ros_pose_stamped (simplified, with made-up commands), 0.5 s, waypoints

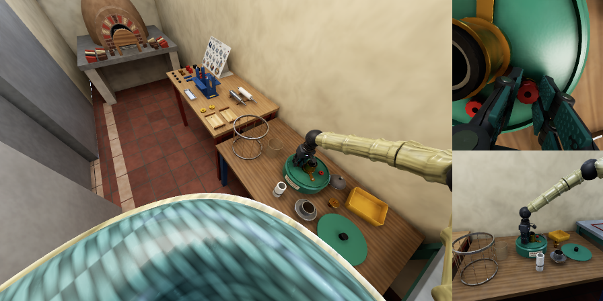R 793 52 818, 0 0 -100, -62 78 0, 25. Base. Camera 106 49 1621, 46 40 -80, 66 -75 0
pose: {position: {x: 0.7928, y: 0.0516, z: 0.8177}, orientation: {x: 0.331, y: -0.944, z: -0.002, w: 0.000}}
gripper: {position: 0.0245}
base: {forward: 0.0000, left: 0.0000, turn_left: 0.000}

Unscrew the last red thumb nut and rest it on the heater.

pose: {position: {x: 0.7873, y: 0.0537, z: 0.8186}, orientation: {x: -0.158, y: -0.988, z: -0.001, w: 0.002}}
gripper: {position: 0.0395}
